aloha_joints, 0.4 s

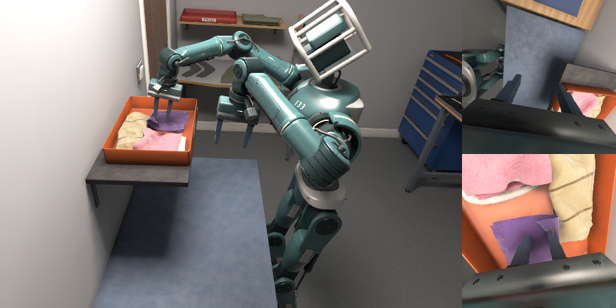R joints 120 2 -121 54 -56 79 -47, 596 -29 449, 20 1 -98, 98 0 19, 33. L joints 138 62 -99 116 -62 105 -33, 351 263 530, 15 0 -99, 99 1 15, 70. Torso joints 492. Base. Camera 389 1068 1028, -4 -83 -56, -100 1 6
[2.407, 1.081, -1.728, 2.033, -1.079, 1.830, -0.569, 0.63, 2.102, 0.028, -2.116, 0.934, -0.969, 1.372, -0.816, 0.30, 0.492, 0.000, 0.000, 0.000]

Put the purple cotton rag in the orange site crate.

[2.407, 1.082, -1.728, 2.033, -1.079, 1.830, -0.570, 0.63, 2.096, 0.013, -2.093, 0.902, -0.925, 1.455, -0.826, 0.00, 0.492, 0.000, 0.000, 0.000]
